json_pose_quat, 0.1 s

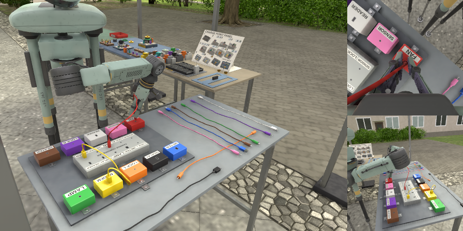R 392 257 91, -18 -32 -93, -87 50 0, 11. Base. Camera 1430 21 628, -82 34 -46, 37 93 3
{"arm": {"position": [0.392, 0.257, 0.091], "rotation": [0.163, 0.490, -0.851, 0.096], "gripper": 0.011}, "base": [0.000, 0.000, 0.000]}

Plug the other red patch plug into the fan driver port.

{"arm": {"position": [0.394, 0.260, 0.091], "rotation": [0.169, 0.489, -0.850, 0.099], "gripper": 0.003}}
